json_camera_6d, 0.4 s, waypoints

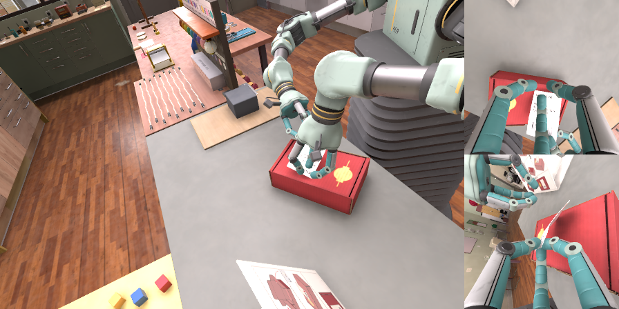R 216 -55 723, 28 86 -42, 13 40 91, 0, tips 0 -10 145, 5 3 144, -6 3 144. L 187 35 617, -3 75 66, -99 8 -14, 20, tips 0 18 147, 16 -8 147, -16 -9 146. Base. Camera 650, -23 -70 -68
{"right": {"position": [0.216, -0.055, 0.723], "rotation": [-0.951, 0.309, -0.005, 0.127, 0.405, 0.905], "gripper": 0.000, "thumb": [0.000, -0.010, 0.145], "index": [0.005, 0.003, 0.144], "middle": [-0.006, 0.003, 0.144]}, "left": {"position": [0.187, 0.035, 0.617], "rotation": [0.159, 0.660, -0.734, -0.987, 0.083, -0.139], "gripper": 0.020, "thumb": [0.000, 0.018, 0.147], "index": [0.016, -0.008, 0.147], "middle": [-0.016, -0.009, 0.146]}, "base": [0.000, 0.000, 0.000]}

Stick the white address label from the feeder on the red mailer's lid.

{"right": {"position": [0.216, -0.052, 0.725], "rotation": [-0.952, 0.307, -0.004, 0.126, 0.404, 0.906], "gripper": 0.000, "thumb": [0.000, -0.003, 0.141], "index": [-0.003, -0.002, 0.138], "middle": [0.002, -0.002, 0.138]}, "left": {"position": [0.187, 0.034, 0.617], "rotation": [0.159, 0.660, -0.734, -0.987, 0.083, -0.139], "gripper": 0.019, "thumb": [0.000, 0.018, 0.147], "index": [0.016, -0.009, 0.147], "middle": [-0.015, -0.009, 0.147]}, "base": [0.000, 0.000, 0.000]}
